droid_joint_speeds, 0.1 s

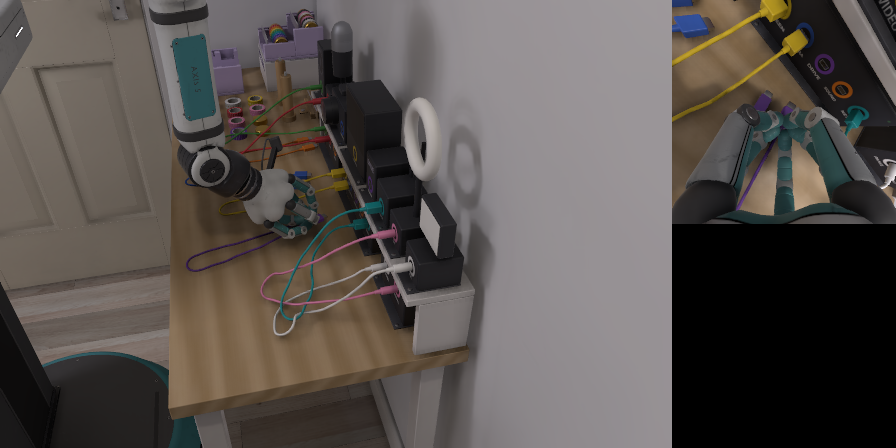R joints 11 68 113 -28 -45 107, 598 -21 37, 66 21 -72, 7 -97 -21, 10, tips 0 -14 144, 10 -4 143, 8 10 144, -6 11 144, -11 -5 144. Torso joints 820. Base. Camera 470 -896 682, 16 78 -60, 97 -22 -2

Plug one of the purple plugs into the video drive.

[-0.01, -0.07, 0.06, 0.00, 0.01, 0.01, 1.00, 0.000, 0.000, 0.000, 0.000, 0.000, 0.000, 0.000, 0.000, 0.000, 0.000, 0.000, 0.000, 0.000, 0.000, 0.000, 0.000, 0.000, 0.000, 0.00]
